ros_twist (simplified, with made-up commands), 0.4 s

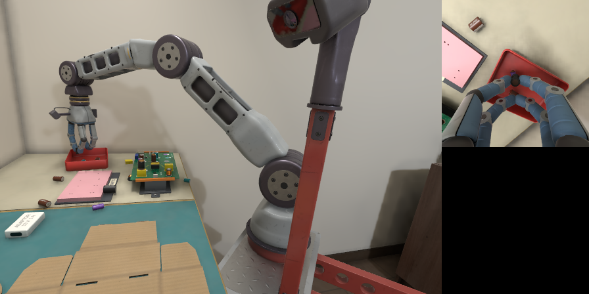R 1011 91 869, 0 0 -100, 99 -11 0, 10, tips 19 -13 147, 18 13 147, -18 5 143, -18 -5 143. Base. Camera 224 591 1129, 43 -87 -26, -88 -46 8

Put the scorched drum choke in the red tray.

twist: {linear: {x: 0.001, y: 0.000, z: -0.074}, angular: {x: 0.00, y: 0.00, z: 0.00}}
gripper: {position: 0.000}
thumb: {thumb_x: 0.000, thumb_y: 0.000, thumb_z: 0.000}
index: {index_x: 0.000, index_y: 0.000, index_z: 0.000}
middle: {middle_x: 0.000, middle_y: 0.000, middle_z: 0.000}
ring: {ring_x: 0.000, ring_y: 0.000, ring_z: 0.000}
cmd_vel: {linear: {x: 0.000, y: 0.000}, angular: {z: 0.000}}
